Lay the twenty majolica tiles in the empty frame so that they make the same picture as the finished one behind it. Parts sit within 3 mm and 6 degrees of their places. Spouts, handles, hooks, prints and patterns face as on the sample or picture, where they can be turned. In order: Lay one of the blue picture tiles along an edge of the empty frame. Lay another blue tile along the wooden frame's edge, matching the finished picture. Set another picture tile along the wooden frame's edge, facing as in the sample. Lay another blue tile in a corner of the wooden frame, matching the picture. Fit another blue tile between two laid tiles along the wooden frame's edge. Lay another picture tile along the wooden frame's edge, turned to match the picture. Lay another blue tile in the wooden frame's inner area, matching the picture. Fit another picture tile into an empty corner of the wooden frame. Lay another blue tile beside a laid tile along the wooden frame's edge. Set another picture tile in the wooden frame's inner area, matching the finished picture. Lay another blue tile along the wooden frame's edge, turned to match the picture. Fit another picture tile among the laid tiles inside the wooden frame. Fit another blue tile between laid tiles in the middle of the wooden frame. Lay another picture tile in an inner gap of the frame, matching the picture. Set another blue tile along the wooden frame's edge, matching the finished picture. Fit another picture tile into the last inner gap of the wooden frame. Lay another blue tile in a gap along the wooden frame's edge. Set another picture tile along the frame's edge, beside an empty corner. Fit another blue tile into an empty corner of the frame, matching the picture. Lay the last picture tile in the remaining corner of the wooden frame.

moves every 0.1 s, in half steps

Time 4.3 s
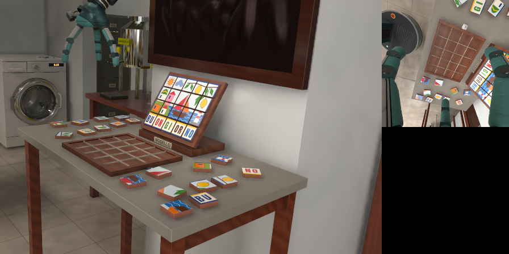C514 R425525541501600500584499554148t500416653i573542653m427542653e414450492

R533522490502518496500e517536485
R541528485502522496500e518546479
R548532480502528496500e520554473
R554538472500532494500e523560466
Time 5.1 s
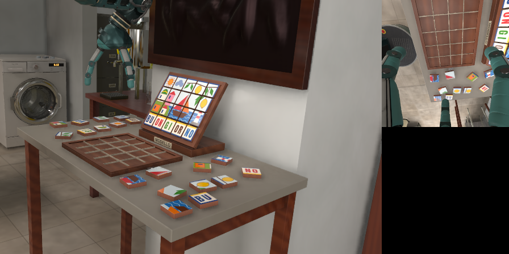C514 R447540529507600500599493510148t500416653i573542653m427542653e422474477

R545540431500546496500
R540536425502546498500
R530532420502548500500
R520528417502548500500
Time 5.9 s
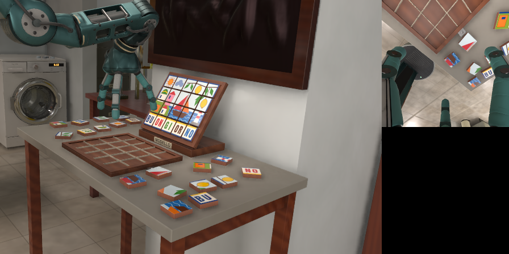C514 R456552494506600498582494443148t500416653i573542653m427542653e416503445

R483504433502536504500
R480502440502532504500
R480500448502528504500
R479498456502522504500
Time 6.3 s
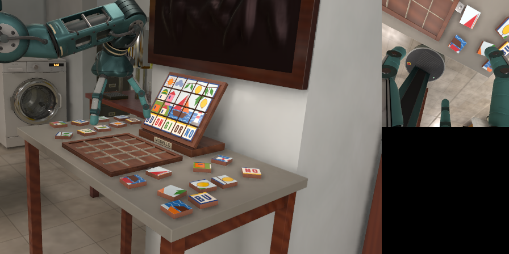C514 R452553480502600499565498424148t500416653i573542653m427542653e408510434

R481498464502518504500
R486498475502514502500
R489498483500510502500
R495498492500506500500
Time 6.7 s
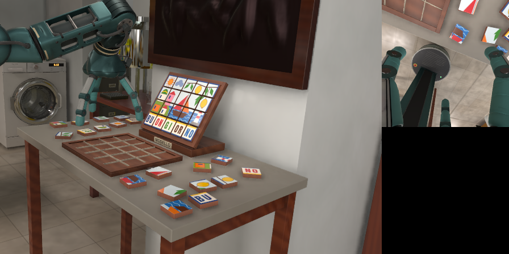C514 R449552474500600500556500417148t500416653i573542653m427542653e403512429

R498500498500502500500
hold
hold
B501500502
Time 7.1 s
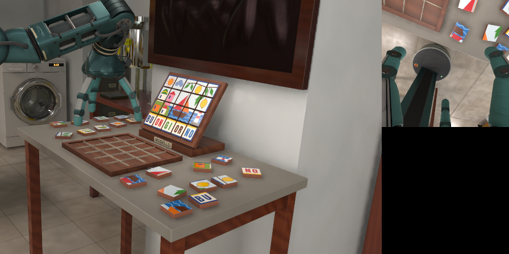C514 R448552474500600500555500417148t500416653i573542653m427542653e403512429

B505500510
B512500523
B519501538
R504502506 B525501551
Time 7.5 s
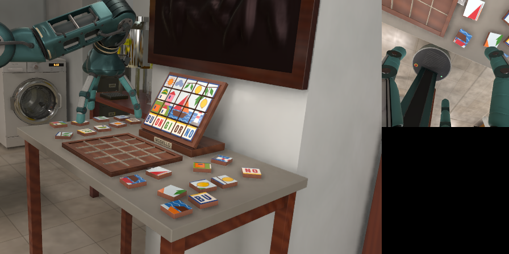C514 R447552482500600500561500420148t500416653i573542653m427542653e405512434

B530502560
B534502567
B536502570
B536502570
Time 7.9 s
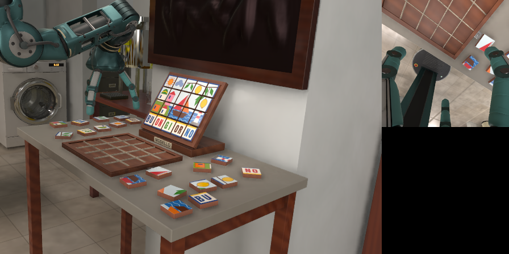C514 R442552507500600500575500434148t500416653i573542653m427542653e409512451

R498500500 B534502569
B531502563
B527502554
B522501543
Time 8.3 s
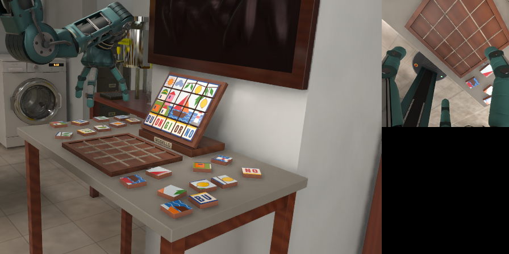C514 R431552530500600500587500450148t500416653i573542653m427542653e410512468

B516501529
B508501516
R502498494 B504500501
B508500487
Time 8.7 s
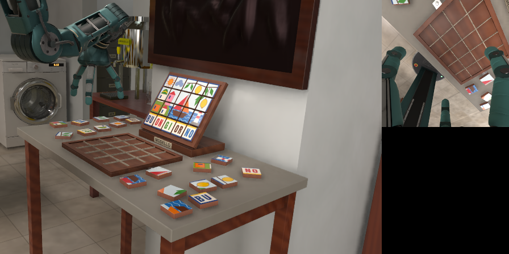C514 R428552536500600500589500455148t500416653i573542653m427542653e410512473

B518500472
B527499458
B535499446
R507504509 B541498438
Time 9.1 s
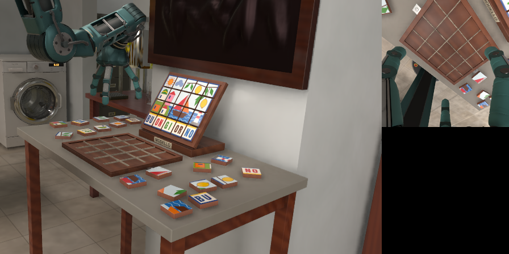C514 R444552539500600500584500445148t500416653i573542653m427542653e420512480

B546498431
B548497427
B548497426
B546497428
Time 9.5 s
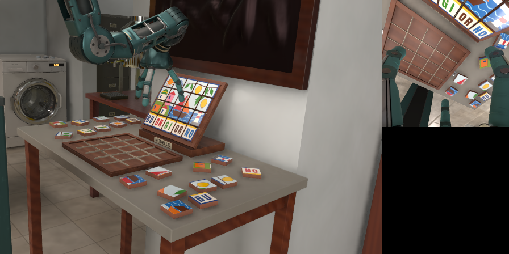C514 R477552543500600500570500429148t500416653i573542653m427542653e440512490

B543497433
B538497441
B532498453
B524499467
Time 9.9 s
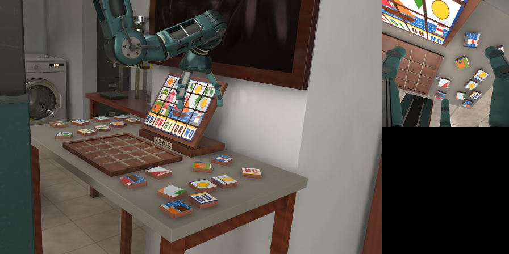C514 R505552540500600500556500417148t500416653i573542653m427542653e459512494

B514499480
B505499492
R492498499
hold
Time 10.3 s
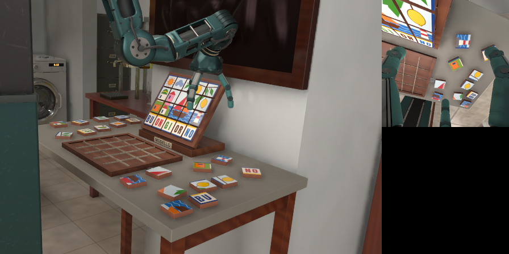C514 R510552538500600500553500415148t500416653i573542653m427542653e463512494

hold
hold
hold
hold
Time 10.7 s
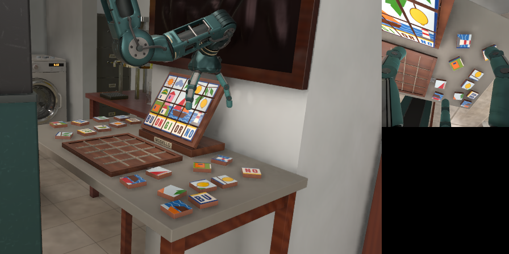C514 R510552538500600500553500415148t500416653i573542653m427542653e462512494

hold
R498500498 B500500500
R507508486500504500500t500506500i495497500m505497500
R518518471500508500500t500512500i490494500m510494500
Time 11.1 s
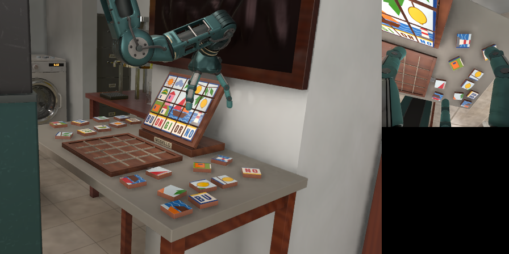C514 R510553537500600500552500414148t500417653i571541653m429541653e462512494

R529528456500512500500t500511500i490494500m510494500
R536536443500514500500t500509500i491495500m509495500
R541548435500518500500t500506500i491495500m509495500
R543558441500524500500t500505500i491495500m509495500
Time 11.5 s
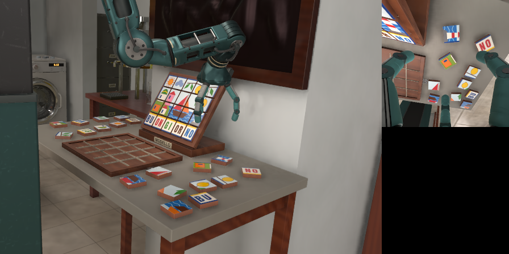C514 R518561525500600500542501409120t500431653i559534653m441534653e463513490

R542568469498528498500t500505500i491495500m509495500
R538576501498532498500t500507500i491495500m509495500
R530578534500532498500t500508500i490494500m510494500
R520572558500530498500t500508500i490494500m510494500
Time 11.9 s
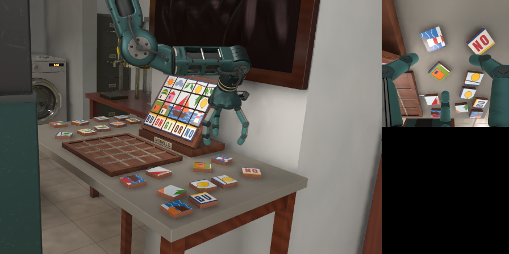C514 R526577524500600500520500402097t500439653i547527653m453527653e466512490

R511556561500526498500t500508500i496498500m504498500
R506542555500520498500t500508500i496498500m504498500
R503530540502512498500t500508500i497498500m503498500
R502524524502508500500t500499500i499499500m501499500
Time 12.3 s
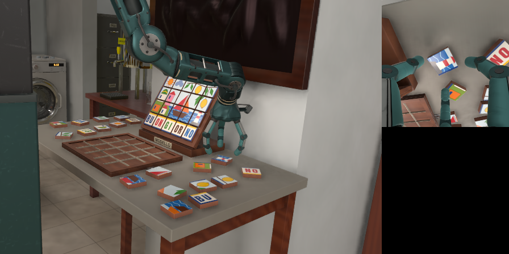C514 R528588535500600500505500400081t500449653i541524653m459524653e470510495

Rt500505499i490494498m510494498
R500502504t500503500i499499500m501499500
Rt500505500
R500500500
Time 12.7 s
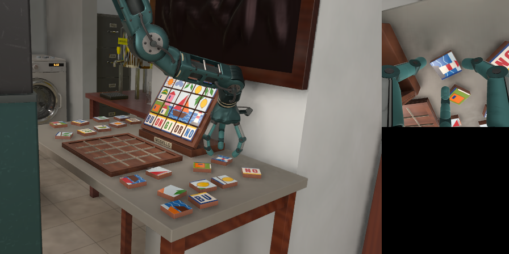C514 R528589537500600500503500400073t500453653i538522653m462522653e471509496

Ri502501500m498501500
hold
R502504500
R504510498
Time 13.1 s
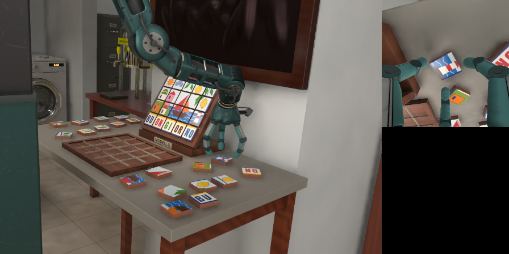C514 R528590537500600500503500400075t500454653i540523653m460523653e472509496

R502510498
R500508500
R500510500
R500510502
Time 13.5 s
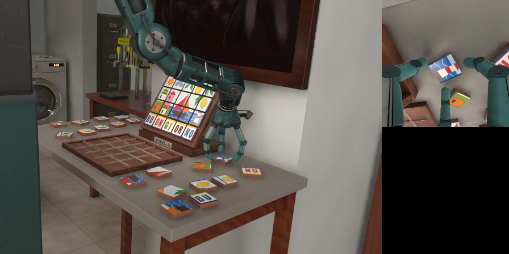C514 R529592536500600500503500400075t500454653i540523653m460523653e473508496

R500508500
R500508500
R500508500
R500508500
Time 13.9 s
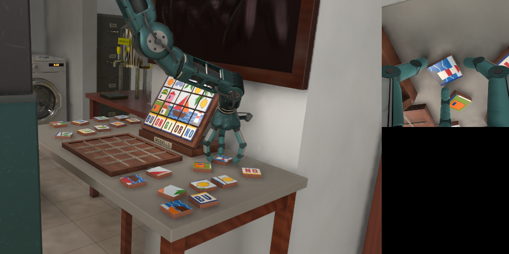C514 R529594537500600500503500400075t500454653i540523653m460523653e474508497

R500508500
R500506500
R500506500
R500508500
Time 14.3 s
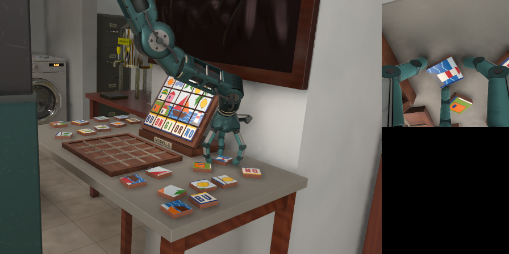C514 R529596536500600500503500400075t500454653i539523652m460523653e475507497

R500508500
R500500500
hold
hold
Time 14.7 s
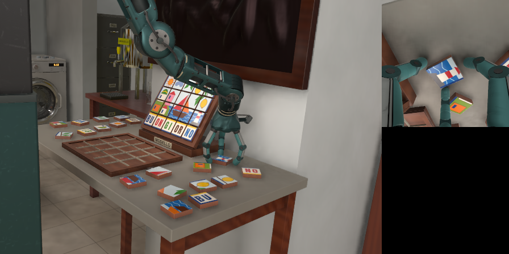C514 R529596536500600500503500400075t500454653i539523652m460523653e475507497

hold
hold
hold
R500498500t500502500i499499500m501499500
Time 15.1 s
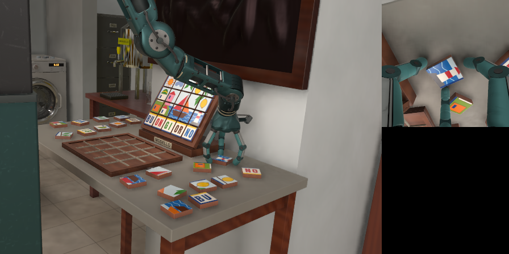C514 R529596536500600500503500400075t500454653i540523652m460523653e475507497

R500496500t500507500i494497500m506497500
Rt500512500i490494500m510494500
Rt500505500i496498500m504498500
Rt500505499i494497499m506497499
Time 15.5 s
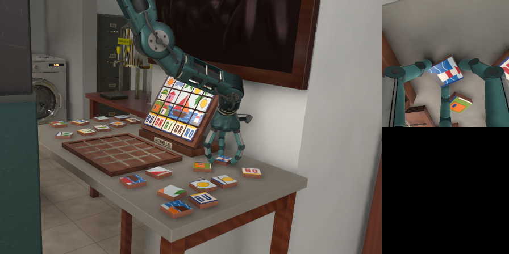C514 R529595536500600500503500400060t500462653i533519653m466520653e475507497

Rt500507497i492495497m510494497
Rt500510497i488493496m513492496
Ri491495497
R500496500i493496498
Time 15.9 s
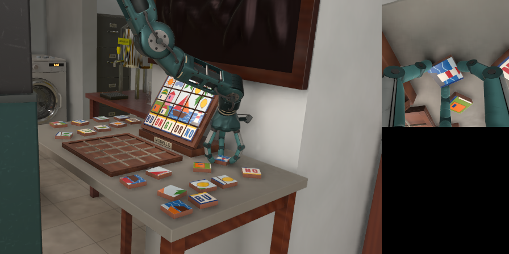C514 R529595536500600500503500400055t500463652i528516651m467519652e475507497

R500482500
R498466498
R499464486500496498500
R496470472500490498500
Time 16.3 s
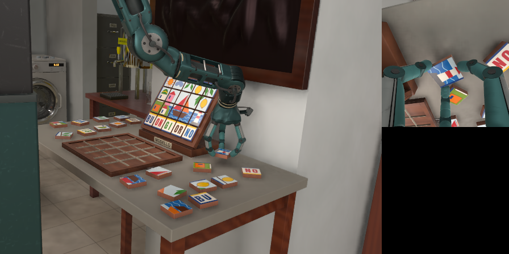C514 R528589534501600500505500400055t500463652i528516651m467519652e471509495

R489474455498480500500
R480478442498472502500
R457486437498462502500
R434492439498454500500
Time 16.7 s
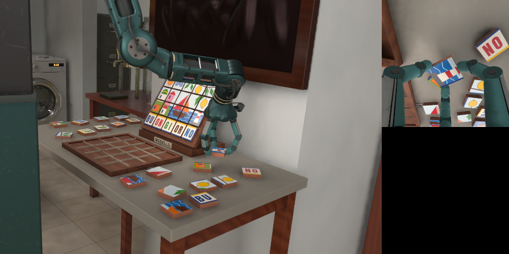C514 R521585522501600500529499404055t500463652i528516651m467519652e465512490

R417496454498450502500
R406498469496448502500
R401502483494450502500m511492496
R398502492496454504500m511492496
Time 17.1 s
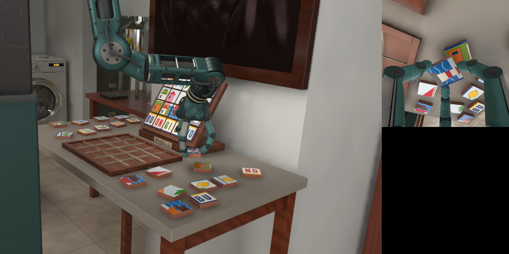C514 R500584516501600497563497422055t500463652i528516651m468519652e450516486

R398502496496456504500m511492496
R396502496496456502500m511492496
R396504496496456502500m511492496
R398504496496456502500m511492497
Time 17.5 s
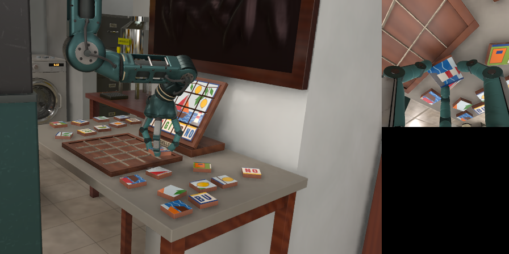C514 R477585515501600494585496448055t500463652i528516651m468519652e435516481

R408506495496462504500m511491497
R426508496496468506500m511491497
R448508498498476506500m511491496
R466506499498484504500m511491496
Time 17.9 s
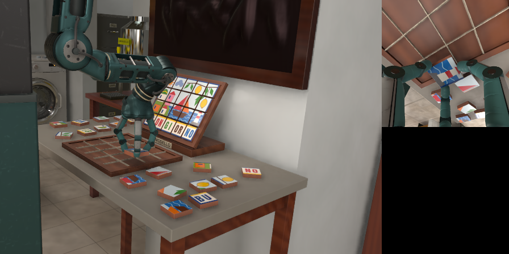C514 R462586514500600492595497469055t500463652i528516651m468519652e428515474

R482504499m511491496
R496502500500498502500m510491496
Rm510491496
Rm510491496
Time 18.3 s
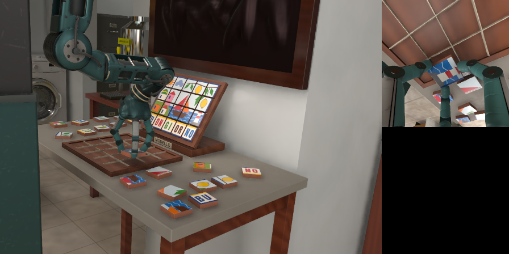C514 R461587514499600491596498471055t500463652i528516651m468519652e428515474

R500502502m510491497
R500512502m510491497
R500522504m510490497
R500522504m510490497
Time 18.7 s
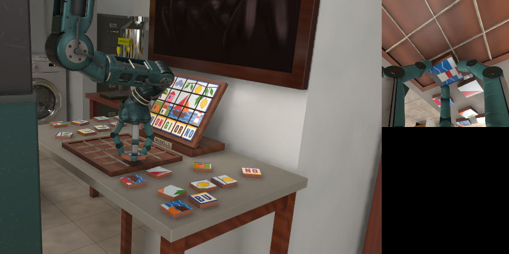C514 R461590514499600491596498471055t500463652i528516651m468519652e429515474

R502516502m510490497
R500508504i494496498m510490496
R500504506t500507499i495497499m508492498
R500504504506500498500t500502500i498499500m503497500
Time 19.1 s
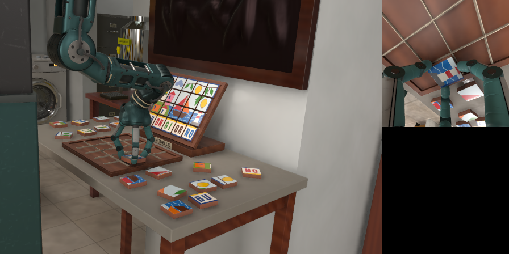C514 R461592515500600492596498471055t500463652i529516651m467519652e430516475

R500504498510500497500t500499500i501500500m499500500
Rt500499500i501501500m499500500
Rt500498500i502501500m499501500
Rt500498500i502501500m498501500
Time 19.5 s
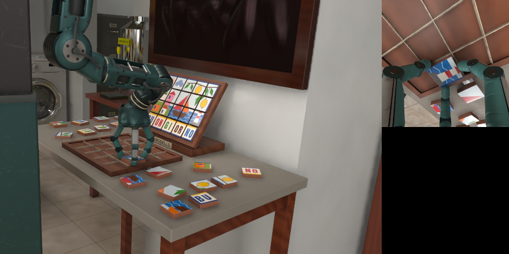C514 R461592515501600496596498470059t500461653i530517651m465520652e428515474

Rt500496500i503502500m497502500
hold
Ri504503501m499501500
Ri504502501
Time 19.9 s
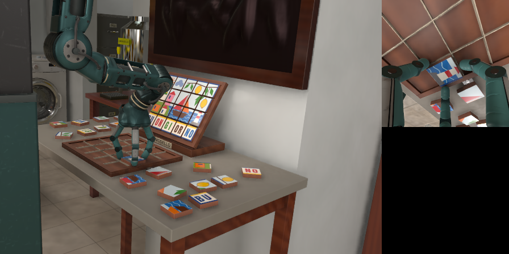C514 R461592515501600496596498471066t500458652i534520652m463521652e428515474

Ri504502501
R500496500
R500478500
R502462500
